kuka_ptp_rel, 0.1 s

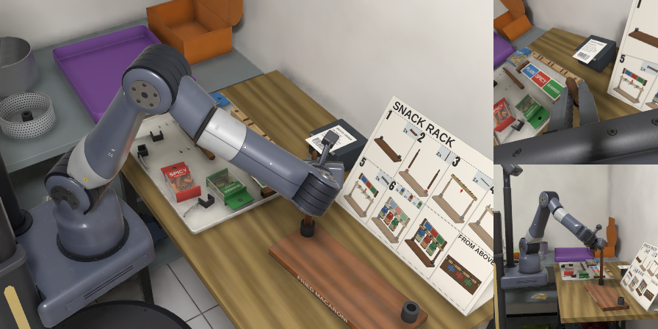R joints 62 40 76 59 89 61, 443 -312 246, 66 58 -47, 66 -75 1, 11. Torso joints 451. Base. Camera -328 -943 1121, 50 55 -67, 74 -68 0

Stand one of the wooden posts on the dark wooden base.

PTP_REL {A1 -0.15, A2 0.59, A3 0.17, A4 0.08, A5 -0.50, A6 -0.58}
GRIP(9.8)
